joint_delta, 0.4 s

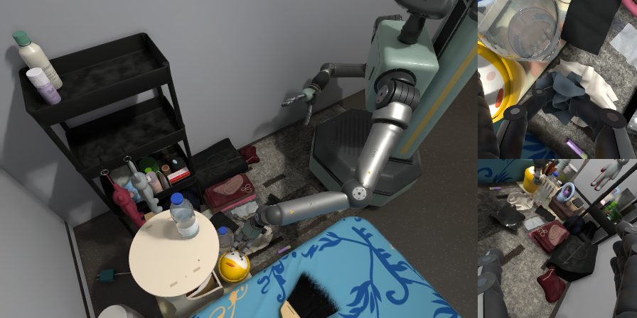R joints -12 28 -17 131 -47 -19 79, 391 18 368, 41 85 -34, 77 -12 63, 126, tips 0 -75 145, 23 74 147, 0 74 147, -23 74 147. L joints 15 57 -15 62 -56 -20 139, 516 607 158, 34 1 -94, -16 -98 -7, 0, tips 0 13 146, 23 -93 137, 0 -3 148, -23 -91 138. Torso joints 183. Camera 398 1082 1352, 16 -58 -80, -97 -24 -2

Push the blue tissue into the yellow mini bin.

L501506504499492505500500t500493497i500497497m500509496r500500500
